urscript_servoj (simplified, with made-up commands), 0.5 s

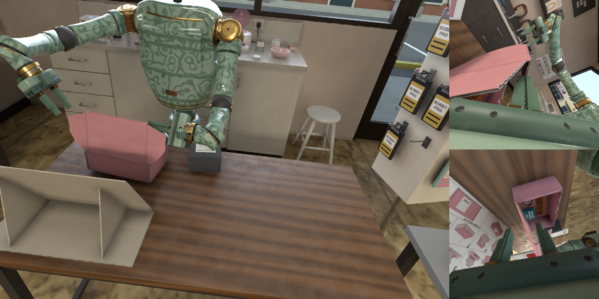R joints 85 27 -65 52 136 -106 -38, 619 -166 231, -4 57 -82, -100 -7 0, 40. L joints 40 6 9 68 133 -120 -166, 553 127 205, 7 -100 0, -63 -4 78, 2. Torso joints 338. Base. Camera 1264 559 686, -80 -20 -57, -29 95 8
right: servoj([1.4843, 0.4703, -1.1309, 0.9011, 2.3745, -1.8569, -0.6577])
right: rq_move(161)
left: servoj([0.6970, 0.1084, 0.1568, 1.1894, 2.3151, -2.0876, -2.9034])
left: rq_move(251)
set_torso([0.338])
set_base([0.000, 0.000, 0.0000])

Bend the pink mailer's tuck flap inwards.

right: servoj([1.4846, 0.4710, -1.1307, 0.9020, 2.3752, -1.8573, -0.6573])
left: servoj([0.7590, -0.0541, 0.4299, 1.1567, 2.2249, -2.3824, -2.8764])
left: rq_move(254)
set_base([0.000, 0.000, 0.0001])
